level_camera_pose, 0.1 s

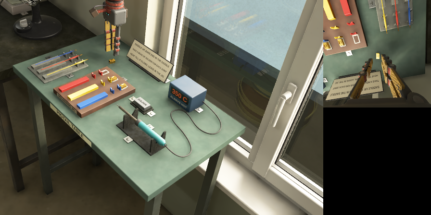R -104 815 1279, 0 100 -1, -55 1 83, 30. Base. Camera 882, 7 65 76, 99 -10 0
R474704570500600499445501583030 B500500500

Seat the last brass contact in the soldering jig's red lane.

R474705571500600500445500583030
